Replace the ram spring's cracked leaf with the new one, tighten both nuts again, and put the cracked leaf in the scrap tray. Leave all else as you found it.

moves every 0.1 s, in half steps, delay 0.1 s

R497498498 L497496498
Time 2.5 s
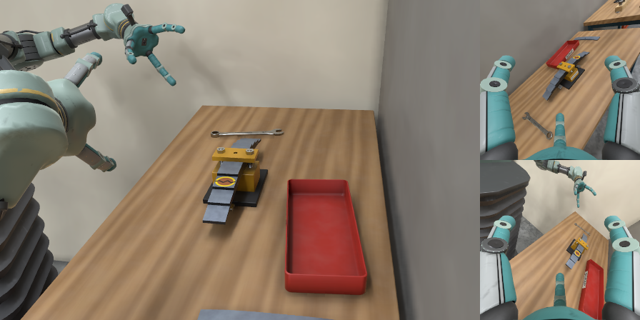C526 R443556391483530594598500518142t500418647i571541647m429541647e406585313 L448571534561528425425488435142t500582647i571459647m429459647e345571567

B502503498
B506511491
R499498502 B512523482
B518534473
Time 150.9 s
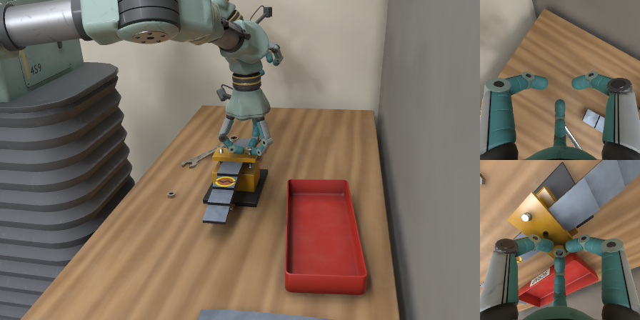C526 R502613480500600499599500515023t500480632i517509632m483509632e464527426 L517587561561578513562463431041t500528633i525486633m475486633e444536612

R497498498500618500500m500501500
R497498498500624500500
R497498498500624500500
R497496498501624498500
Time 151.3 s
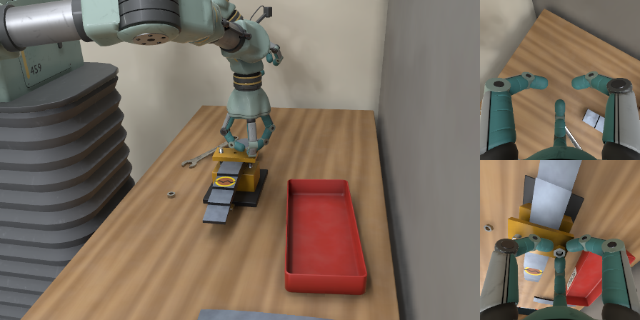C526 R502613480499600499588500452023t500480632i517510632m483510632e464528426 L518587561561578513562463431041t500528633i525486633m475486633e444536612

R497496498501624498500
R497496498500624500500
R497498498500624500500e501516498
R497498498500624500500
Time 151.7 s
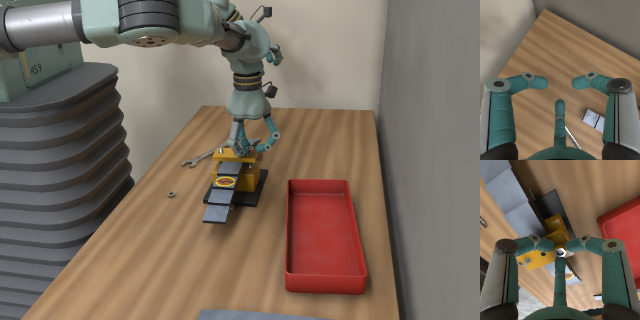C526 R502613480499600500531500405023t500480632i517510632m483510632e464528425 L517587561561578513562463431041t500528633i525486633m475486633e444536612

R497498498500624500500
R497498498500624500500
R497498498500624500500
R497498498500624500500
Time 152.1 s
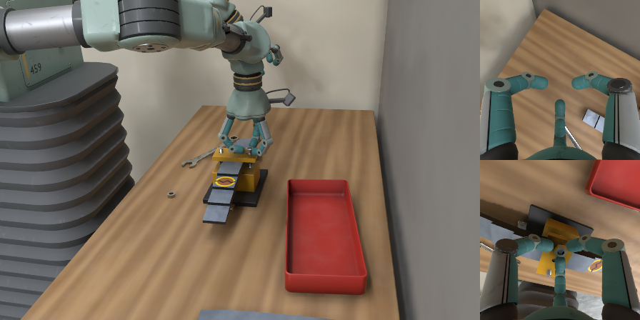C526 R502613480499600500456500410023t500480632i517510632m483510632e465530424 L518587561561578513562463431041t500528633i525486633m475486633e444536612

R496496499500624500500
R496498499500624500500
R497498498498624499500
R497498498500624500500
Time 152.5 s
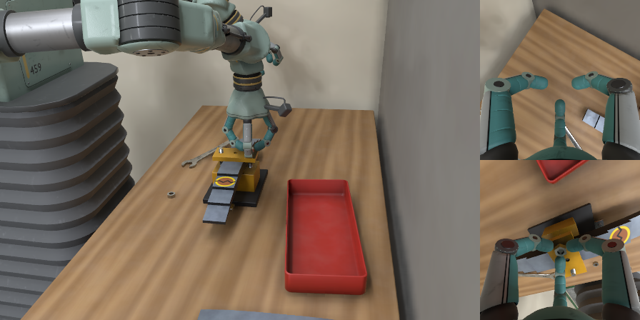C526 R501613480499600501406500465023t500480632i517510632m483510632e465532423 L517587561561578513562463431041t500528633i525486633m475486633e444536612

R498496499500624500500
R497496498500624500500
R497498498500626500500
R497498498500602500500
